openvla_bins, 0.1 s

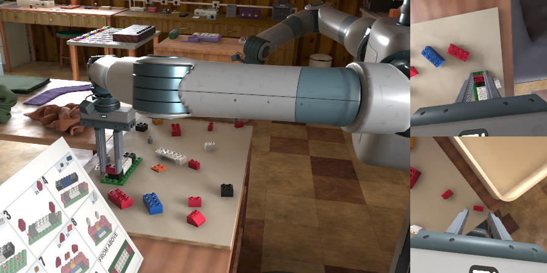R 134 -72 1464, -13 84 53, 83 -20 52, 58. L -247 80 1069, -4 91 41, -98 -11 17, 30. Base. Camera 580, 3 -91 -41

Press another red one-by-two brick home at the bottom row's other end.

128 128 128 128 128 128 116 128 128 128 128 128 128 0 128 128 128
